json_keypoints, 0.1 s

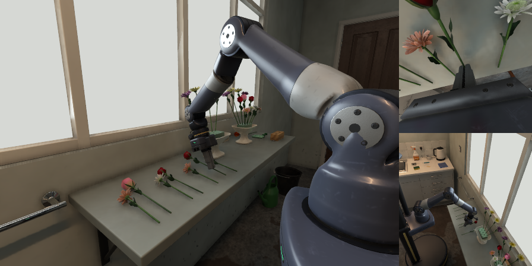R 430 -298 38, -37 13 -92, -30 -95 -1, 3. Base. Camera 205 390 324, 36 -91 -21, -93 -37 0
{"arm": {"points": [474.7, -313.3, 148.2, 433.9, -286.9, 37.8, 427.1, -308.7, 37.5]}, "base": [0.0, 0.0, 0.000]}

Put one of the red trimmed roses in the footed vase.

{"arm": {"points": [454.2, -324.9, 186.6, 431.6, -299.8, 70.8, 423.9, -323.4, 69.9]}, "base": [0.0, -0.1, 0.000]}
